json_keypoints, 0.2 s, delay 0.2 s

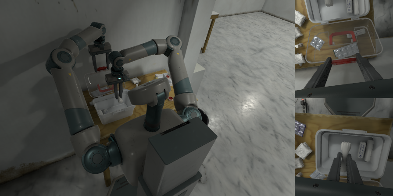R 450 -23 149, 0 -2 -100, 8 100 -2, 14. L 662 -1 226, -1 0 -100, 1 100 0, 70. Base. Camera -324 303 903, 61 -43 -67, -51 -86 9
{"right": {"points": [450.8, -20.7, 269.0, 448.9, -40.0, 149.3, 451.7, -5.7, 148.7]}, "left": {"points": [662.8, -0.9, 346.5, 662.8, 43.5, 226.3, 661.5, -46.5, 226.7]}, "base": [0.0, 0.0, 0.000]}

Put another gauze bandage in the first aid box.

{"right": {"points": [450.8, 9.0, 268.9, 450.3, -7.9, 149.0, 450.7, 25.6, 148.9]}, "left": {"points": [662.5, -0.7, 346.6, 662.7, 43.2, 226.4, 661.5, -46.0, 226.9]}, "base": [-0.2, -0.2, 0.000]}
